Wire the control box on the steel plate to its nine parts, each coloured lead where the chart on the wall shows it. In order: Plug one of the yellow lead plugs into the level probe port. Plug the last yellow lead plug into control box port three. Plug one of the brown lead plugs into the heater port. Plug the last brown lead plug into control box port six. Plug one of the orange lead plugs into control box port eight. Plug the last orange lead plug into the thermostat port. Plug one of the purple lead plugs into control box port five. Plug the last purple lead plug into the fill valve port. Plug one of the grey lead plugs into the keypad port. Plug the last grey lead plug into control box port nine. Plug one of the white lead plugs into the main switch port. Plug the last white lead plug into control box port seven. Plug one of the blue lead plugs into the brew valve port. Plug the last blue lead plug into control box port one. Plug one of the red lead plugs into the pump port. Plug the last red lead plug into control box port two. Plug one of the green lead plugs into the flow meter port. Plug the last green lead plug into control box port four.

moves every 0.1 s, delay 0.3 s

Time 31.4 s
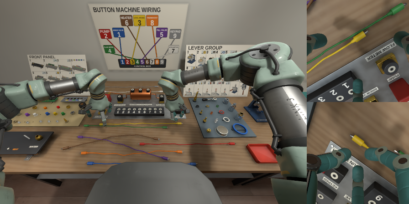C543 R535619348529596501404529497024t500480646i517510647m483510647e574532318 L429619347479598500402479498097t500562647i547473647m454473647e388553302 E500542

Lt500491500i489506500m510506500
Lt500489500i489506500m510506500
Lt500488500i489506500m510506500
Lt500488500i489506500m510506500
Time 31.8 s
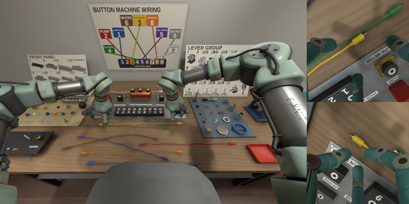C543 R535619348529596501404529497024t500480646i517510647m483510647e574532318 L429621347471596500404471498072t500551647i535480647m466480647e391553304 E500542

Lt500488500i495503500m505503500
Lt500488500i495503500m505503500
Lt500488500
Lt500498499i496502499m504502499
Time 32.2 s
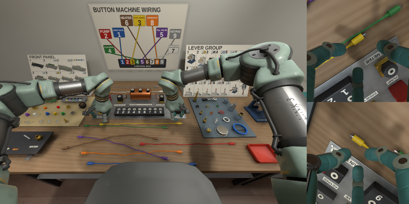C543 R535619348529596501404529497024t500480646i517510647m483510647e574532318 L429621347471596500404471498044t500537647i523487647m477487647e392553305 E500542

Lt500495498i491506496m509505496
Lt500499499i498501499m501501499
Lt500493499i494503498m505503498
Lt500490497i491505496m509505496
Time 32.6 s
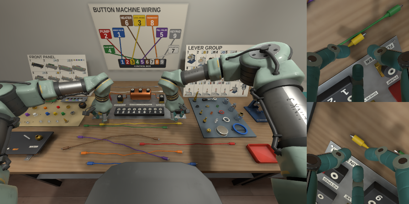C543 R535619348529596501404529497024t500480646i517510647m483510647e574532318 L429621347471596500404471498028t500524647i518489647m482490647e392553305 E500542

Lt500488496i487507493m513507493
Lt500502501i504498502m496498502
Lt500506504i511494505m490494505
Lt500507504
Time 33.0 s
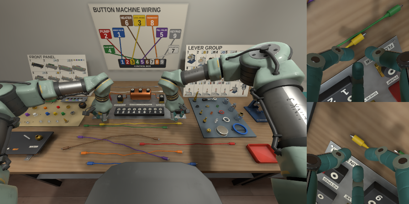C543 R535619348529596501404529497024t500480646i517510647m483510647e574532318 L429621347471596500404471498008t500516644i509495643m491495643e392553305 E500542

hold
hold
L499507497500499500500
L498515496
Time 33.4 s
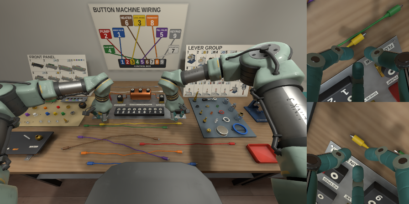C543 R535619348529596501404529497024t500480646i517510647m483510647e574532318 L429621347471596500404471498020t500519646i515492646m485491646e392553305 E500542

L497523495
L497524495500499500500
L498521496500499500500
L499518498
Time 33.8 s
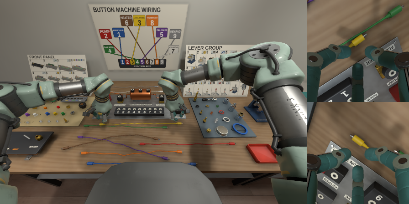C543 R535619348529596501404529497024t500480646i517510647m483510647e574532318 L429623347471596499404471497024t500520647i517490647m483490646e391554304 E500542

L500514499
L501511499
L498506499
L495504498
